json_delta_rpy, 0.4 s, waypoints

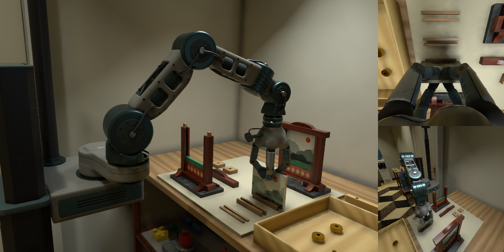R 514 -251 113, 0 0 -100, 71 71 0, 10, tips 0 -15 155, 14 0 156, 0 15 156, -14 0 155. Camera -208 -904 482, 53 82 -22, 84 -54 1

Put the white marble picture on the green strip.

{"arm": {"position": {"x": -6.4, "y": 18.1, "z": 53.4}, "grip": 0.00, "thumb": {"thumb_x": 0.0, "thumb_y": 19.3, "thumb_z": -11.9}, "index": {"index_x": -32.0, "index_y": 0.0, "index_z": -23.3}, "middle": {"middle_x": 0.0, "middle_y": -31.4, "middle_z": -22.0}, "ring": {"ring_x": 30.5, "ring_y": 0.0, "ring_z": -21.2}}}
